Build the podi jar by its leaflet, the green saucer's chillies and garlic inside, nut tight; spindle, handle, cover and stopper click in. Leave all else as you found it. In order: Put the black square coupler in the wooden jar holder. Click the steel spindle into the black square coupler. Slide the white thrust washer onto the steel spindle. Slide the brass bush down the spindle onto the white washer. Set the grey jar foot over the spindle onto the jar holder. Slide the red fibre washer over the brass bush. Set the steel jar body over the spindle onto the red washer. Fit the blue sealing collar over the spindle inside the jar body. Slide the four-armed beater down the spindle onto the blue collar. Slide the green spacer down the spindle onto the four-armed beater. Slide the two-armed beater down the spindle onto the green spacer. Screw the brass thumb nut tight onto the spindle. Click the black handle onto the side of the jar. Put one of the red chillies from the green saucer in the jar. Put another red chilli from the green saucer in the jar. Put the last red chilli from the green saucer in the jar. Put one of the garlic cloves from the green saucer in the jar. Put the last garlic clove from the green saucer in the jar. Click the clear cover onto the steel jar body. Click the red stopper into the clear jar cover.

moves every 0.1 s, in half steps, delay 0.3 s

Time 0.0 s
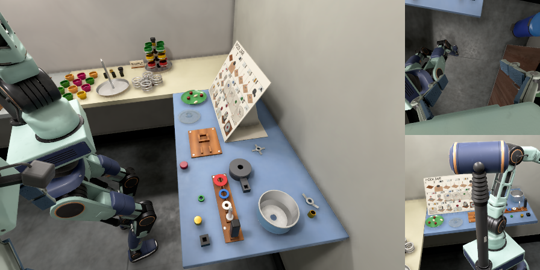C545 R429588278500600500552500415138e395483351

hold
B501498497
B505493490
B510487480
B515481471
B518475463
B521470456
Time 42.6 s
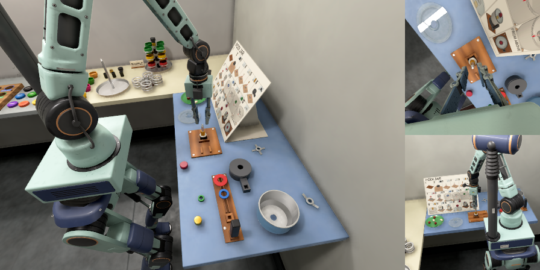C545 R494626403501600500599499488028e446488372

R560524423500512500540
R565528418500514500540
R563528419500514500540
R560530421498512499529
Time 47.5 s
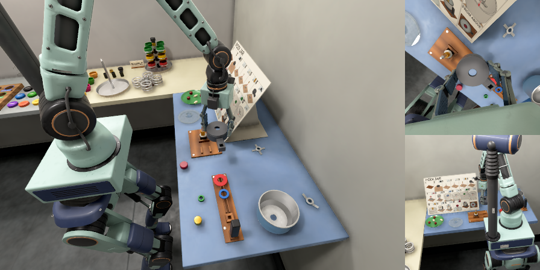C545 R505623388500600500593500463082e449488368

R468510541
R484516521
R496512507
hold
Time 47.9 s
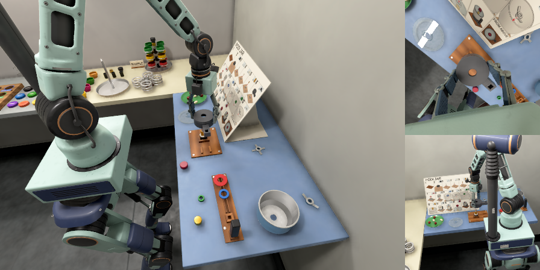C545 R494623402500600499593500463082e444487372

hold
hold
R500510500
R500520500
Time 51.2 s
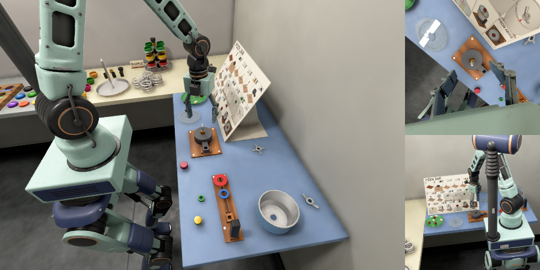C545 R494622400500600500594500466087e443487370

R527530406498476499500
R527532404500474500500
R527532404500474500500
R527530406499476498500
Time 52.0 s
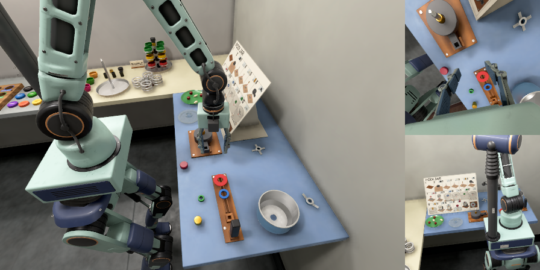C545 R505632363500600501600500498071e455489358

R511530466498490499500
R504522485
R501512496
hold
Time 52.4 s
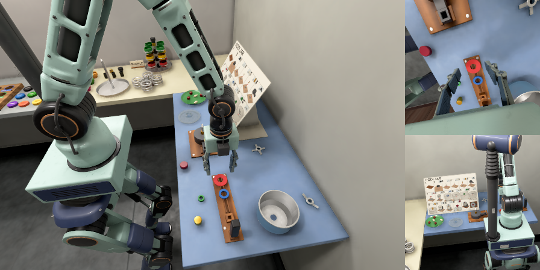C545 R509641348500600500599500512071e465493350

R500500500
hold
R500502500
R498508499
R498516499
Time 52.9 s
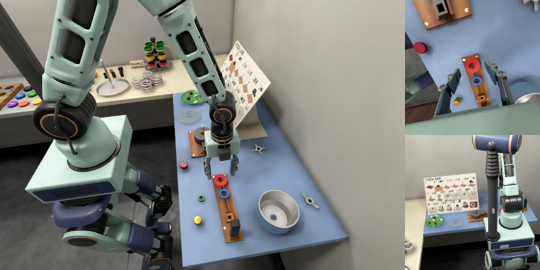C545 R509643347500600500599500513071e468495349

R499526498
R501532498
R500526500
R500516500
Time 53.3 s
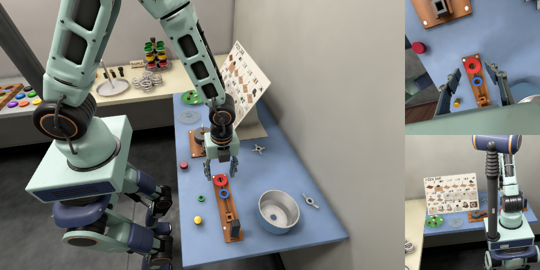C545 R509646347500600500599500513071e470497349

hold
R500502500
R500500500500498500475
hold
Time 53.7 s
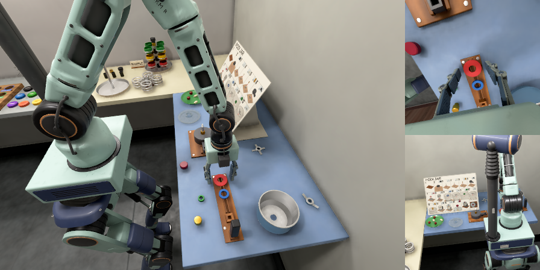C545 R509650347500600500599500513071e473500349

R500500500
hold
hold
hold
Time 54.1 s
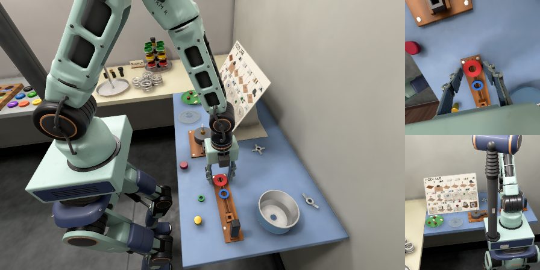C545 R509650347500600500599500514053e474500349

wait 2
R499490502
R498478506
R492464521
R487456542
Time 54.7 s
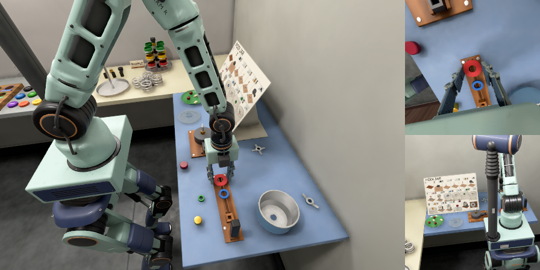C545 R509649347500600500599500514050e473499349

R482454570
R477456587
R475460595
R474462592502500501500
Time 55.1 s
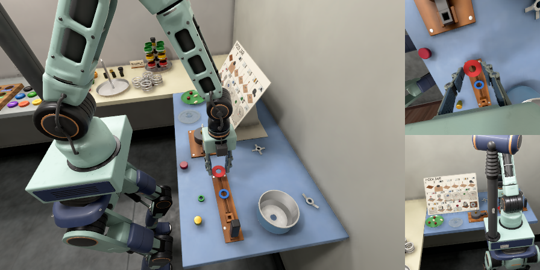C545 R506641356500600500599500514050e464493354

R475462595
R473462594e456486534
R475464597
R474468592
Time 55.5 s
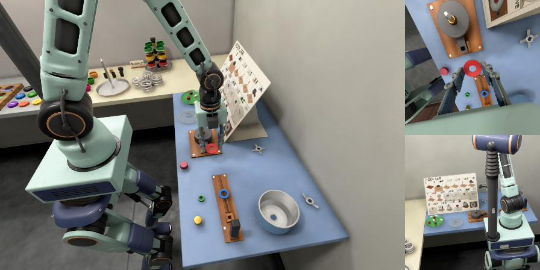C545 R501632376500600500599500514050e454489362

R478476583
R482490568
R488504544
R494514521
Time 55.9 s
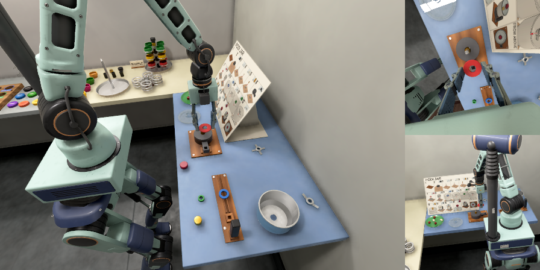C545 R495625396500600499599500514050e446487369

R498512508
hold
hold
hold
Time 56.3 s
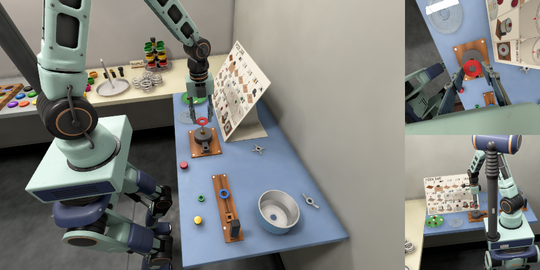C545 R494627403500600500599500514050e447489372

R501508498
R501518498
R500524500
R500528500
R500530500
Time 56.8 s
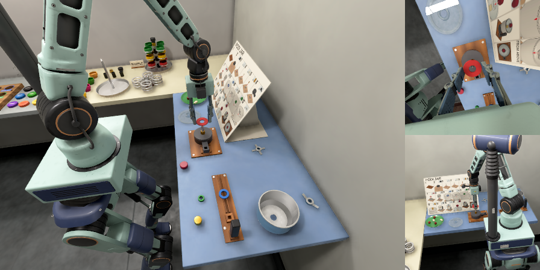C545 R493628403500600500599500514050e448489373

R502530501
R500532500
R500532500
R500528500
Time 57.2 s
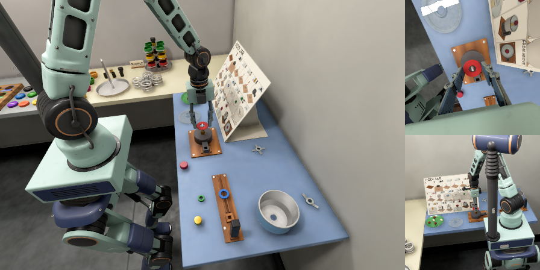C545 R493634403500600500599500514050e452492376

R500522500
R500516500
R500512500500500500511
R500508500
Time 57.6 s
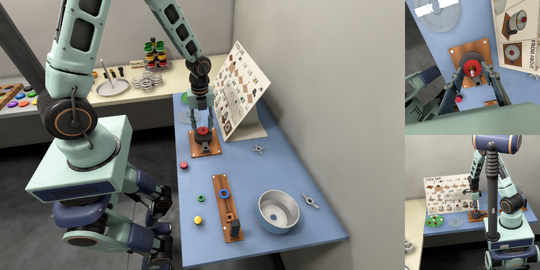C545 R494640403500600500599500514050e455495378

hold
hold
hold
hold
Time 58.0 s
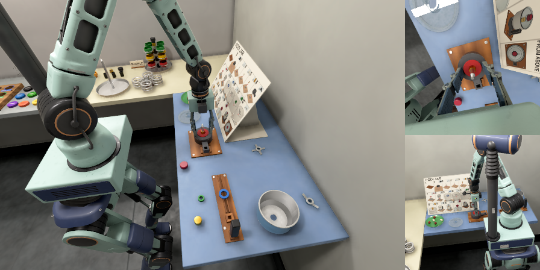C545 R494643403500600500599500514061e457497379

R500488500
R500476500
R498456499
R500438500
R500428500
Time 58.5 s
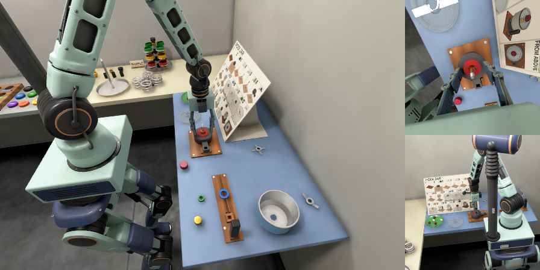C545 R494640403500600500599500514061e455495378

R503430497
R511448480
R525468459500500500540
R540486436500502500540e504496478
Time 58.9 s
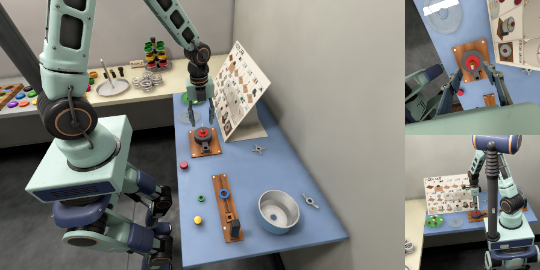C545 R494626402500600500599500514061e447488371

R550500420500500500540
R556508413500500500540
R556510411500500500540
R554510411498500499540
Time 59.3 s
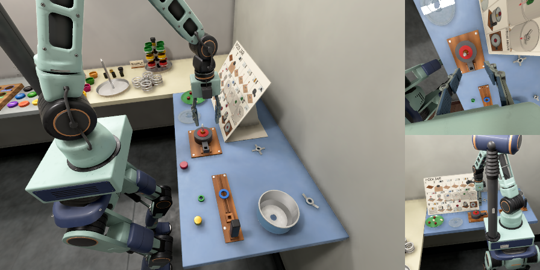C545 R502622390500600500599500514078e447487365

R554510413498500499527
R554512413
R554512413
R554510411
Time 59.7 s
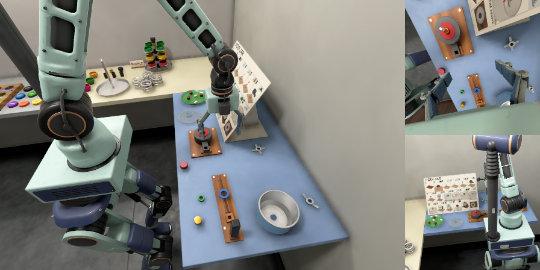C545 R514624370500600500599500514133e455489359

R554510413
R556510413e540524473
R556512411e543526472
R554510411e542528468
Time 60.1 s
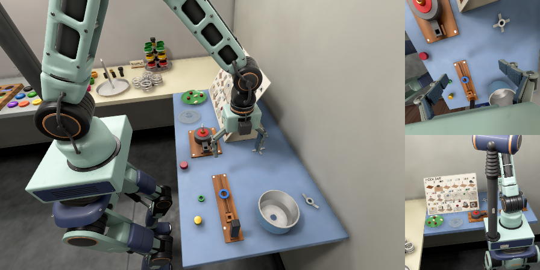C545 R526626351499600501599500514132e465493352

R554510413
R554512413
R553516415
R546520427
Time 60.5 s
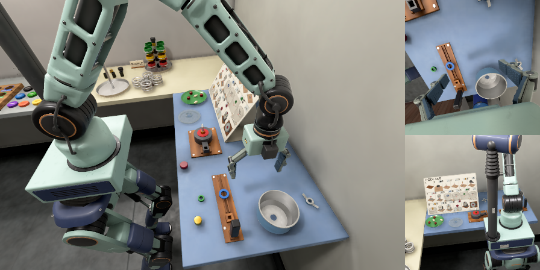C545 R538628331499600501599500514133e474500344

R536524443
R521524466
R510522484
R503512497
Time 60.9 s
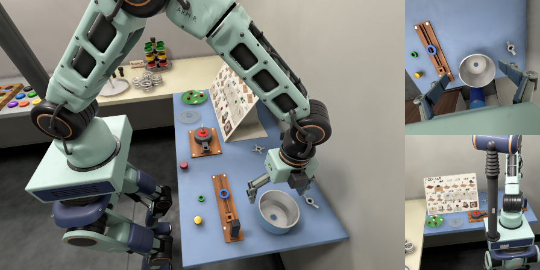C545 R548633315499600501599501514133e482509336

hold
hold
hold
R501508498
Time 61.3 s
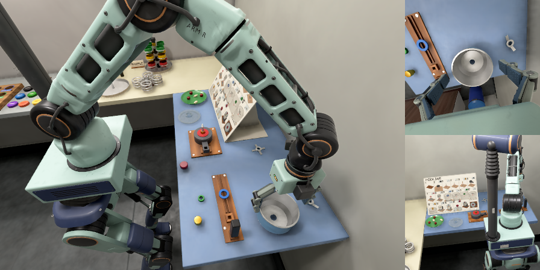C545 R549636313500600501599500514133e484511334

R499520498
R499530498
R500534500
R500528500
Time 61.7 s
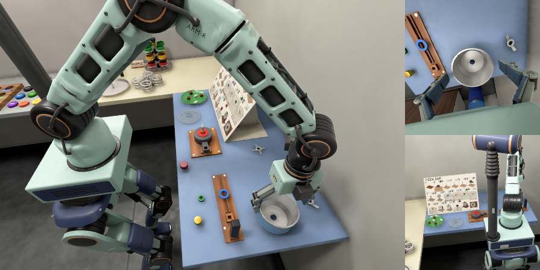C545 R549637313500600500599500514132e484511334

R500518500
hold
hold
R500500500500500500473
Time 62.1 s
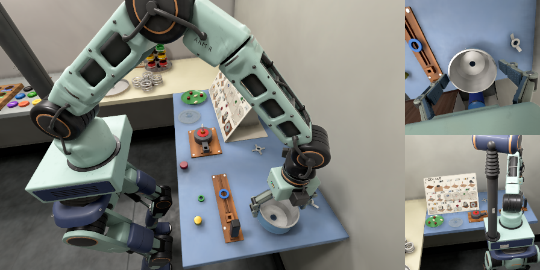C545 R549644313500600500599500514133e487515333

hold
hold
hold
hold
hold
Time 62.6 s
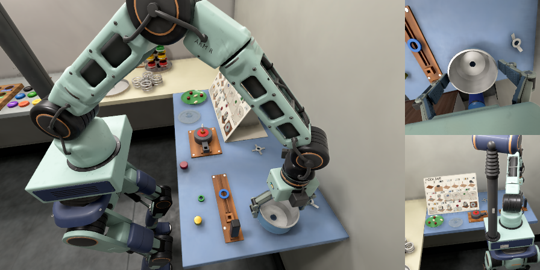C545 R549644313500600500599500514120e487515333

hold
hold
R499488502
R499476504
